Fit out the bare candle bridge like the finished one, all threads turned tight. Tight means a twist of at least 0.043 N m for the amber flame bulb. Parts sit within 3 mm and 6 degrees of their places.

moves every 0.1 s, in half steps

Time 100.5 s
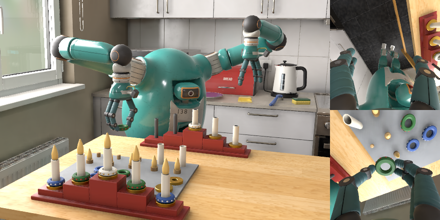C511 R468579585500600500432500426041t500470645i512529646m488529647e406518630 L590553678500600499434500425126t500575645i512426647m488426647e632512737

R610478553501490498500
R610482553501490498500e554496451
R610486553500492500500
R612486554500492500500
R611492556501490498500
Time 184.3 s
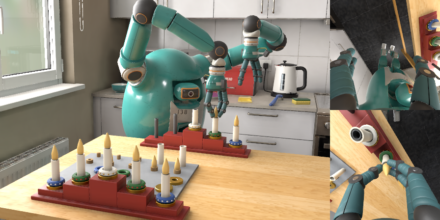C511 R549577624499600500578501562008t500488646i512513646m488513646e483484624 L590553678500600499434500425126t500575645i512426647m488426647e632513737

R501500498500454500500t500498500i500502500m500502500
R501500498501424498500t500498499i500503500m500503500
R501500498501410498500m500503500
R501500498500408500500m500501500e496520482
R503500500500410500500t500499500m500499500
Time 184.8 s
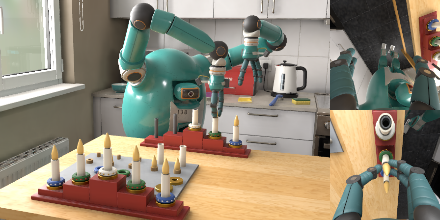C511 R549577623499600500522500598014t500485645i512516646m488516646e481489619 L590554678500600499434500425126t500575645i512426647m488426647e632513737

R503500500501410498500t500498500m500499500
R503500500501408498500t500498500m500501500
R502500501501414498500t500498500
R500500500500448500500
R500500500500482500500
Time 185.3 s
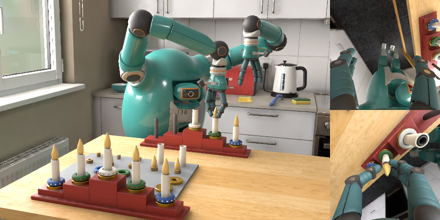C511 R550577623500600500450500587016t500483645i512516646m488517646e479495615 L590553678500600499434500425126t500575645i512426647m488426647e632513737

hold
hold
R500502500500506500500t500503500i500497500m500497500
R500502500500510500500t500504500i500496500m500496500
R500500500500516500500i500496500e501488508
